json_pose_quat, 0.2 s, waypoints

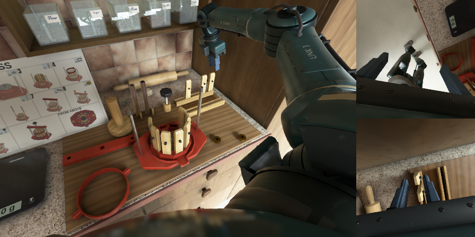R 534 -591 1068, -4 -30 -95, -99 17 -2, 30. L 282 281 1244, 0 0 -100, 65 -76 0, 110. Base. Head -38 45. Camera 94 -50 1411, 56 -44 -70, -61 -79 0
{"right": {"position": [0.534, -0.591, 1.068], "rotation": [0.112, 0.635, -0.757, 0.105], "gripper": 0.030}, "left": {"position": [0.282, 0.281, 1.244], "rotation": [0.001, -0.939, -0.345, 0.000], "gripper": 0.110}, "base": [0.000, 0.000, 0.000], "head": [-0.661, 0.778]}

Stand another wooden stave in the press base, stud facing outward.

{"right": {"position": [0.535, -0.590, 1.048], "rotation": [0.111, 0.635, -0.757, 0.106]}}
